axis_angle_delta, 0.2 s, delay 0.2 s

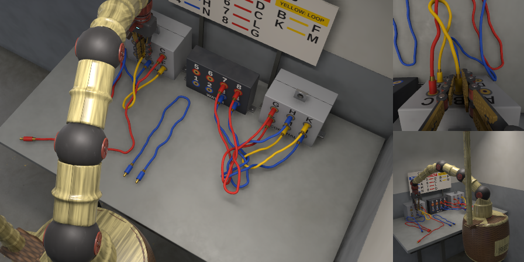R 734 287 129, -5 0 -100, -2 100 0, 15. Base. Camera -112 -385 1450, 44 23 -87, 50 -86 2

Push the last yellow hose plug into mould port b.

position: 1.1 0.1 0.2; rotation: 0.25 -0.97 0.03 0.9; gripper: 0.0
base: 0.0 0.0 0.0
